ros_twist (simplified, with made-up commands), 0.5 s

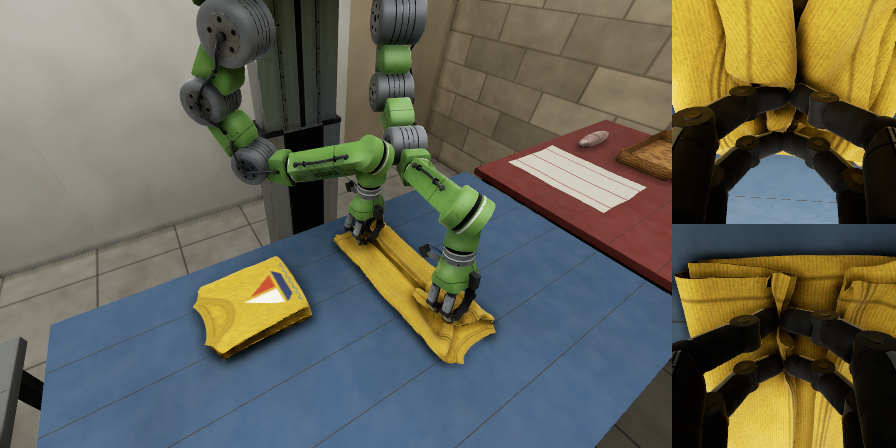R 291 -1 24, 0 0 -100, -5 100 0, 0, tips 19 -9 144, 18 5 143, -18 7 143, -18 -8 144. L 583 26 30, 21 0 -98, -6 100 -2, 0, tips 18 10 144, 18 -5 142, -18 -5 143, -18 4 142. Base. Camera 762 -388 612, -63 40 -67, 51 86 2

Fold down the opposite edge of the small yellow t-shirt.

right_twist: {linear: {x: 0.000, y: 0.004, z: 0.003}, angular: {x: 0.00, y: 0.00, z: 0.00}}
right_gripper: {position: 0.023}
right_thumb: {thumb_x: 0.000, thumb_y: -0.071, thumb_z: 0.031}
right_index: {index_x: 0.000, index_y: 0.096, index_z: 0.050}
right_middle: {middle_x: 0.000, middle_y: 0.096, middle_z: 0.050}
right_ring: {ring_x: 0.000, ring_y: -0.098, ring_z: 0.051}
left_twist: {linear: {x: 0.000, y: 0.002, z: 0.001}, angular: {x: 0.00, y: 0.00, z: 0.00}}
left_gripper: {position: 0.024}
left_thumb: {thumb_x: 0.000, thumb_y: 0.074, thumb_z: 0.033}
left_index: {index_x: 0.000, index_y: -0.096, index_z: 0.049}
left_middle: {middle_x: 0.000, middle_y: -0.093, middle_z: 0.049}
left_ring: {ring_x: 0.000, ring_y: 0.095, ring_z: 0.049}
cmd_vel: {linear: {x: 0.000, y: 0.000}, angular: {z: 0.000}}
